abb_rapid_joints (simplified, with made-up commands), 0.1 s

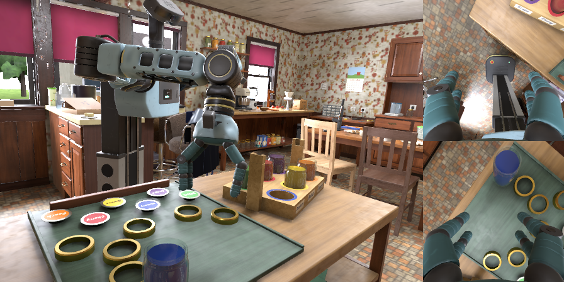R joints 112 78 -117 80 -101 86 -1, 461 -585 158, 1 -28 -96, -100 -6 0, 79, tips 19 -47 131, 19 47 131, -19 47 131, -19 -47 131. L joints 103 43 -80 129 -70 99 -1, 320 101 259, 0 0 -100, 0 -100 0, 112, tips 19 66 131, 19 -66 131, -19 -66 131, -19 66 131. Torso joints 740. Base. Camera 587 -1066 340, -25 95 -19, 96 27 5
T_ROB_R: MoveAbsJ [112.4,77.7,-116.5,79.8,-101.0,85.8,-1.4], v10, fine, tool0;
T_ROB_R: g_MoveTo 78.5;
T_ROB_R: Set_thumb [19.1,-47.3,131.1];
T_ROB_R: Set_index [18.6,47.4,131.2];
T_ROB_R: Set_middle [-18.6,47.3,131.2];
T_ROB_R: Set_ring [-18.6,-47.2,131.0];
T_ROB_L: MoveAbsJ [103.4,42.7,-79.5,128.9,-69.9,98.7,-1.3], v10, fine, tool0;
T_ROB_L: g_MoveTo 111.7;
T_ROB_L: Set_thumb [18.6,66.1,131.0];
T_ROB_L: Set_index [18.6,-66.1,131.1];
T_ROB_L: Set_middle [-18.6,-66.1,131.0];
T_ROB_L: Set_ring [-18.6,66.1,131.0];
Set_torso [739.9];
Set_base [0.0,0.0,0.0];

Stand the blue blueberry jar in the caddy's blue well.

T_ROB_R: MoveAbsJ [110.5,79.6,-116.2,71.1,-102.8,80.2,-14.6], v400, fine, tool0;
T_ROB_R: g_MoveTo 78.2;
T_ROB_R: Set_thumb [19.0,-47.1,131.1];
T_ROB_R: Set_index [18.6,47.2,131.2];
T_ROB_R: Set_middle [-18.6,47.8,131.1];
T_ROB_R: Set_ring [-18.6,-47.8,130.9];
